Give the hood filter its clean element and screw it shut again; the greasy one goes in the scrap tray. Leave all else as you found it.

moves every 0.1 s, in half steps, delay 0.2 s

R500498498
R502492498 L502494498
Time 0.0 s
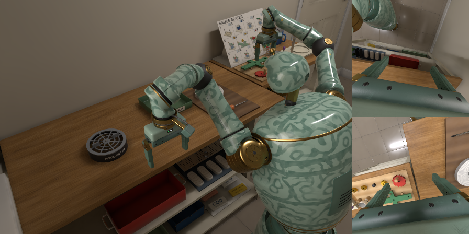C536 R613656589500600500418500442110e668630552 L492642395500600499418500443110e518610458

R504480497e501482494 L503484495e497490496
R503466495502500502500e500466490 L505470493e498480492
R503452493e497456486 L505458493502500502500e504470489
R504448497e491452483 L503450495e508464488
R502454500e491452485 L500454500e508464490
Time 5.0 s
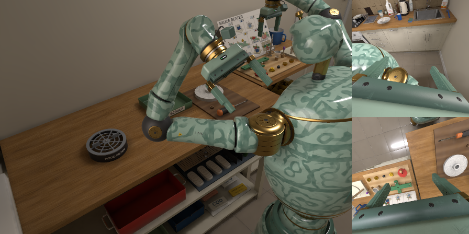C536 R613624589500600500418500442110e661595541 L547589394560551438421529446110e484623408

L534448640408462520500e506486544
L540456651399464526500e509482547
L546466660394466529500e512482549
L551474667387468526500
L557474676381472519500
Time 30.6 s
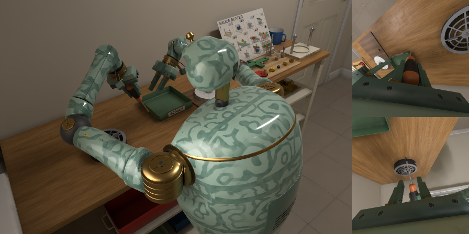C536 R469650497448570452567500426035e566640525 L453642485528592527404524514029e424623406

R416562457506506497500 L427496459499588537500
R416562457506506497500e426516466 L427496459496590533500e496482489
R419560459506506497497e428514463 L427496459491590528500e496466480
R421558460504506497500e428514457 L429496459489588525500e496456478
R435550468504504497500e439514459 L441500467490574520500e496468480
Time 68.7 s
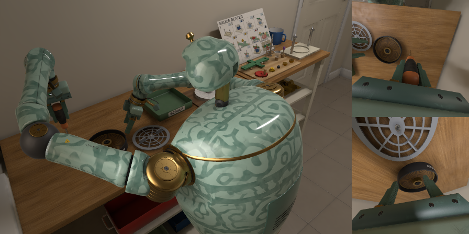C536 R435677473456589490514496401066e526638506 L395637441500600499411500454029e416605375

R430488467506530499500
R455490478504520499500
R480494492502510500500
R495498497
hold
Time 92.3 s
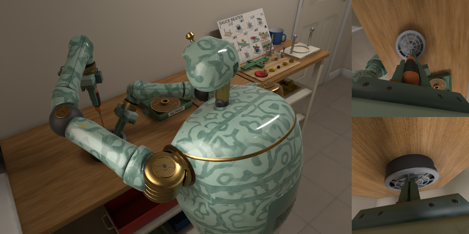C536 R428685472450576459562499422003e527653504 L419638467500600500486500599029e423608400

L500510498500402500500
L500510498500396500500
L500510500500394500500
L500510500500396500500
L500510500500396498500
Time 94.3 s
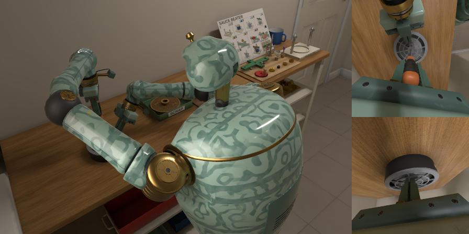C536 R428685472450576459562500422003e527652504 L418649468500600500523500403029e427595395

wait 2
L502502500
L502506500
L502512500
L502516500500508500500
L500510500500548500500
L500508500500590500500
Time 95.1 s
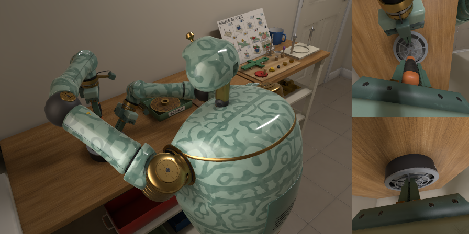C536 R428685472450576460562500422003e527652504 L418651468500600500522500402029e426596395

L500508500500610498500
L500508498502614498500
L500508498502616498500
L500508500500618500500
L500508500500614500500
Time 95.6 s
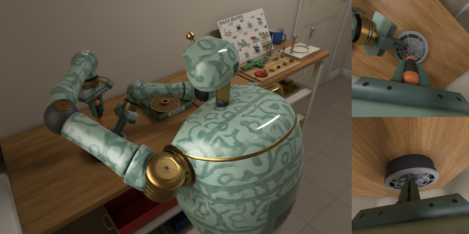C536 R428685472450576459562500422003e527653504 L419651467500600500431500428029e422605395

L500506498500616500500
L500506498502616500500
L500506498500616500500
L498506500500614500500
L498506500500614500500
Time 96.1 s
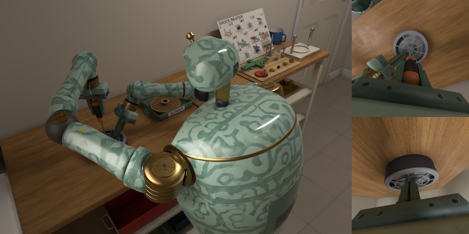C536 R428685472450576459562500422003e527653504 L419652467500600500401500516029e420612396

L498506498500616500500
L500506498502616500500
L500506500500614500500e500522502
L500506500500616502500e500510500
L500506500500616500500e499504496
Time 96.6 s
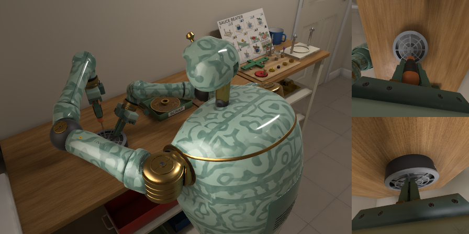C536 R428685472450576459562499422003e527652504 L419652467500600500478500598029e420621399

L498506500500614500500e500504498
L498506500500614500500e500508500
L500506500500616502500e498506502
L500506500500616502500e498506502
L498506500500618500500e500504500
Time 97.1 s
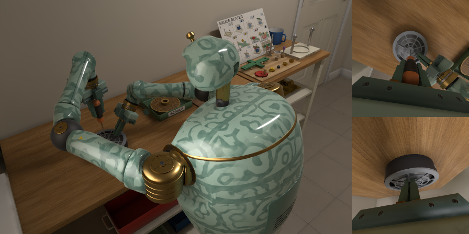C536 R428685472450576460562500422003e527653504 L419652467500600500575500566029e420621399

L498506500500618500500e500504500
L500506500500608500500e500504500
L500506500500568500500
L500506500500524500500
hold
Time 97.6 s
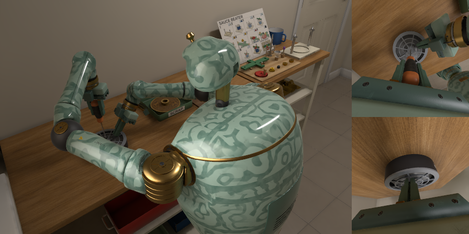C536 R428685472450576460562500422003e527653504 L418652467500600500598500481029e420621399

hold
L500496500500502500500
L500486500500498500500
L500486500500454500500
L502492500500406500500
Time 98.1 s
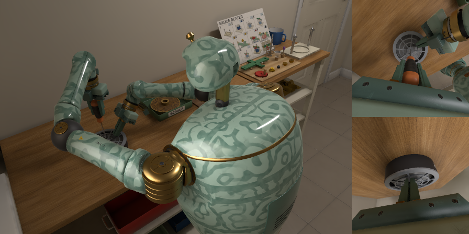C536 R428685472450576459562500422003e527653504 L418651467500600500597500476029e420622399

L502496498500386500500
L500498498500382500500
L500498500500380498500
L500498500500380498500
L502498498498382500500
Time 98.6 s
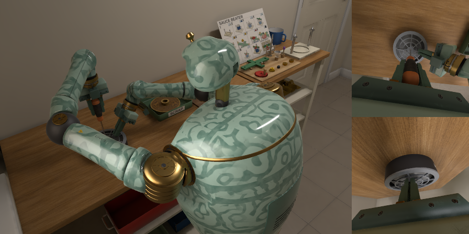C536 R428685472450576459562500422003e527653504 L418650467500600500579500562029e420613397

L502500498498382500500
L502500500500382500500
L502498500500380500500e514460499
L502498500500382498500
L500498500500380498500
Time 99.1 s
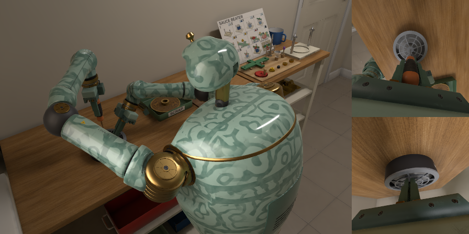C536 R428685472450576459562500422003e527653504 L419650467500600500468500595029e423602395

L500498500498380500500
L500498500498380500500e511482502
L502498500500382500500e503494504
L500500500500380498500e500500502
L500498500500380498500e500500502
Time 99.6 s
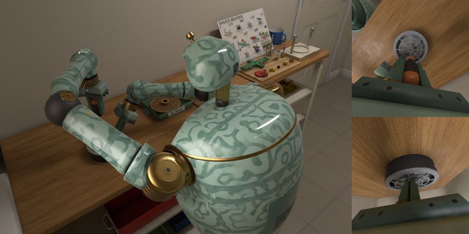C536 R428685472450576460562500422003e527652504 L418650467500600500401500512029e426596395

L500498500498384500500e500502500
L502498500498382500500e500502498
L502500500500380500500e500498502
L500500500500382500500e498502502
L500500500500390500500e498502502
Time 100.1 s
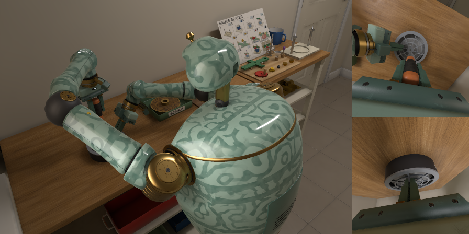C536 R428685472450576459562500422003e527653504 L418650468500600500438500422029e426596396

L500508498500430500500e494510499
L500514498500484500500e490518500
L500512500500546500500
L500506500500594500500
L500506500502616500500
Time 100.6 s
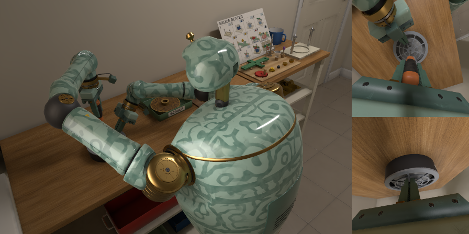C536 R428685472450576460562500422003e527653504 L418652468500600500482500402029e425599395

L500504498502620500500
L500504498502620500500
L500504500500620500500
L500504500500620500500
L500504498502620500500
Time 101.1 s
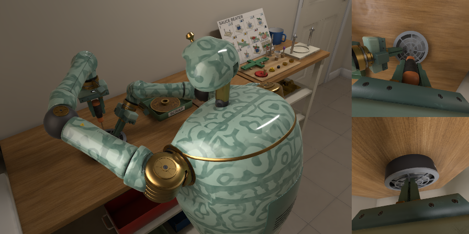C536 R428685472450576460562500422003e527653504 L418652467500600500408500461029e422606395

L500504498502622500500
L500504498500620500500
L500504500500622500500
L500504498500620500500
L500504498502620500500
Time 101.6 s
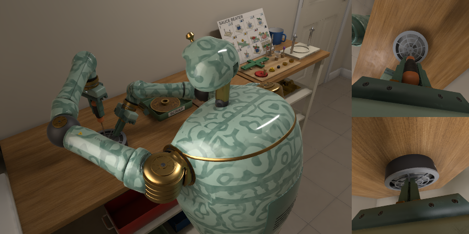C536 R428685472450576460562500422003e527653504 L419652467500600500433500574029e420617398

L500504500500622500500e501518504
L500504500500620502500e500504502
L500504500500620502500e500502498
L500504500500622500500e500504500
L500504500500620500500e500504500
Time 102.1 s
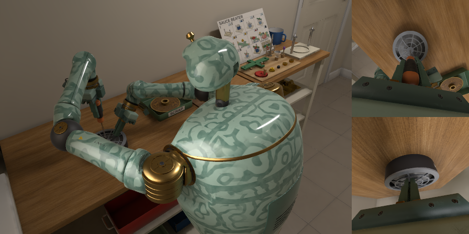C536 R428685472450576460562500422003e527652504 L419652467500600500526500597029e420621399

L500504500500622500500e500504500
L500504500500620500500e500504500
L500504500500620500500e500502500
L500504500500612502500e500500498
L500504500500572500500
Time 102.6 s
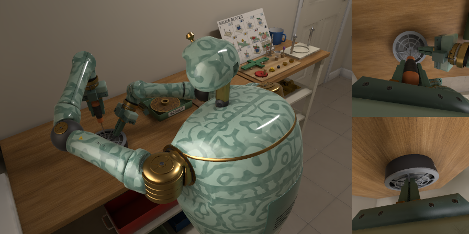C536 R428685472450576460562500422003e527653504 L418652467500600500598500519029e420621399

hold
L500504500500506500500
hold
hold
L500494500500504500500
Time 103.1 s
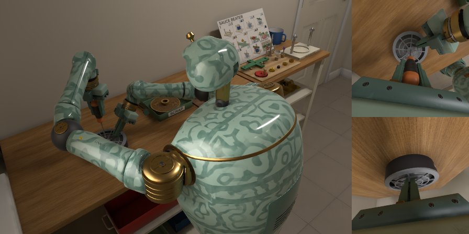C536 R428685472450576460562500422003e527652504 L418652467500600500597500476029e420621399

L500486500500498500500
L502486500500454500500
L502494498500408500500
L500498498500386500500
L500500500500382500500
